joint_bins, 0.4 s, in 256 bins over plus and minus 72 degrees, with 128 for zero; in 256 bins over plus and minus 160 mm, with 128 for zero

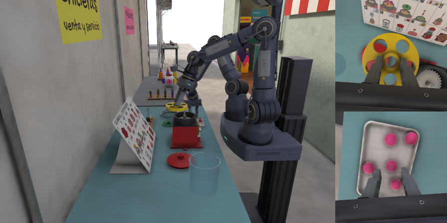R joints 50 26 13 120 -25 34 -122, 299 -364 51, -5 20 -98, 97 25 0, 36. L joints -80 25 -57 108 -15 47 43, 435 77 301, 40 7 -91, 17 -99 0, 30. Torso joints 502. Base. Camera 484 1148 641, 0 -94 -34, -100 1 -2

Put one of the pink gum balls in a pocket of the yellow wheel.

128 128 128 128 128 128 128 83 117 144 137 122 137 133 149 1 128 128 128 128
